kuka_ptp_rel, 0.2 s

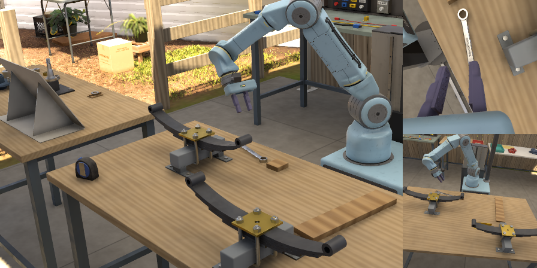R joints 30 28 -32 103 6 99 -2, 378 -285 150, 14 53 -84, 97 -25 0, 29. Torso joints 477. Camera 1645 1115 824, -57 -73 -37, -77 64 -7

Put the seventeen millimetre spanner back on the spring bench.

END
